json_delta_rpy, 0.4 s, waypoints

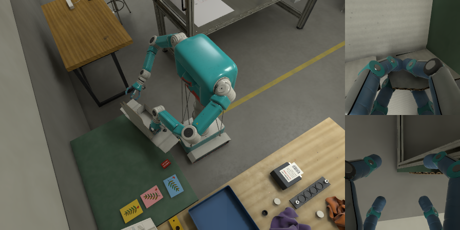R 498 -308 16, 83 23 -51, 16 77 61, 70, tips 0 -42 123, 42 0 123, 0 41 123, -42 0 123. L 483 102 38, 35 7 -93, 47 85 24, 4, tips 0 8 122, 7 0 123, 0 -9 123, -8 0 122. Base. Camera 593 815 1396, -18 -48 -86, -87 49 -9

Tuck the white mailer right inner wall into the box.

{"right": {"position": {"x": 24.2, "y": 8.0, "z": -4.0}, "rotation": {"roll": 0.3, "pitch": -1.8, "yaw": -0.3}, "thumb": {"thumb_x": 0.0, "thumb_y": 0.0, "thumb_z": 0.3}, "index": {"index_x": 0.2, "index_y": 0.0, "index_z": 0.0}, "middle": {"middle_x": 0.0, "middle_y": 0.3, "middle_z": 0.0}, "ring": {"ring_x": 0.3, "ring_y": 0.0, "ring_z": 0.0}}, "left": {"position": {"x": -1.6, "y": -0.3, "z": -7.3}, "rotation": {"roll": 0.1, "pitch": 0.6, "yaw": -0.2}, "grip": 0.00, "thumb": {"thumb_x": 0.0, "thumb_y": -7.1, "thumb_z": -3.0}, "index": {"index_x": -5.5, "index_y": 2.0, "index_z": -2.5}, "middle": {"middle_x": 0.0, "middle_y": 4.0, "middle_z": -2.0}, "ring": {"ring_x": 7.4, "ring_y": 2.0, "ring_z": -4.3}}, "base": {"forward": 0.1, "left": 0.0, "turn_left": 0.0}}
